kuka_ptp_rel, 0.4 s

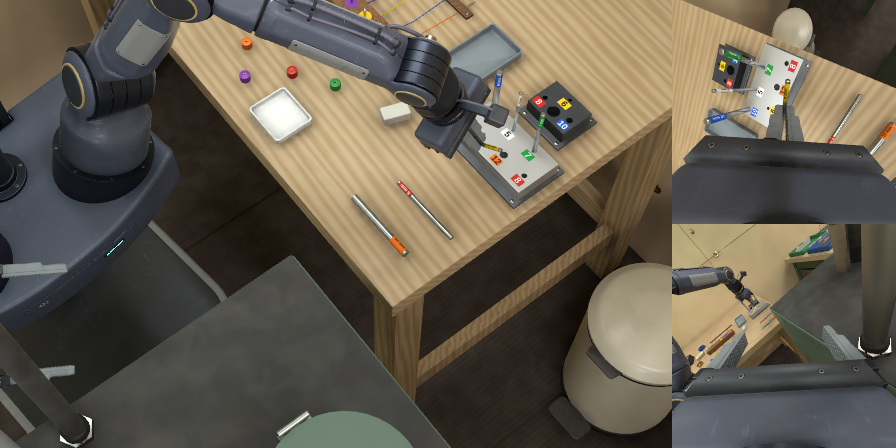R joints -12 -12 -12 128 66 45 96, 385 -94 238, 51 81 -28, 71 -58 -39, 110. L joints -9 29 -46 79 -13 50 -14, 512 512 96, 19 36 -91, 20 -92 -32, 5. Torso joints 423. Camera 990 -159 1383, -36 30 -88, 70 72 -4

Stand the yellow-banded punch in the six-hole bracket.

R: PTP_REL {A1 0.00, A2 0.12, A3 -0.03, A4 -0.08, A5 0.03, A6 0.02, A7 -0.03}
L: PTP_REL {A1 -11.48, A2 -5.92, A3 -12.10, A4 13.16, A5 -9.13, A6 -20.43, A7 15.17}
L: GRIP(0.0)
